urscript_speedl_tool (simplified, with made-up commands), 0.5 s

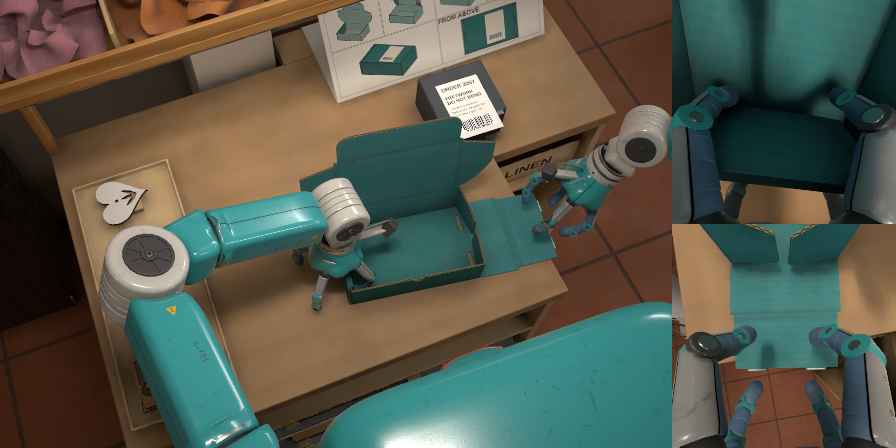R 312 1121 579, -46 88 -11, 48 35 80, 66, tips 0 -41 123, 38 0 123, 0 38 123, -39 0 123. L -34 1151 491, -6 100 -1, 91 6 -40, 104, tips 0 59 123, 59 0 123, 0 -58 123, -59 0 123. Base. Camera 1168, -2 89 45, 100 2 0

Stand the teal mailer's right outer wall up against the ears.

right: speedl(in_tool([-0.021, 0.021, 0.059, 0.11, 0.10, 0.00]), a=5)
right: rq_move(124)
right: set_thumb([0.000, 0.009, 0.000])
right: set_index([0.012, 0.000, 0.002])
right: set_middle([0.000, 0.012, 0.002])
right: set_ring([-0.009, 0.000, 0.002])
left: speedl(in_tool([0.000, 0.000, 0.000, 0.00, 0.00, 0.00]), a=5)
left: rq_move(30)
left: set_thumb([0.000, 0.000, 0.000])
left: set_index([0.000, 0.000, 0.000])
left: set_middle([0.000, 0.000, 0.000])
left: set_ring([0.000, 0.000, 0.000])
set_base([0.000, 0.000, 0.000])
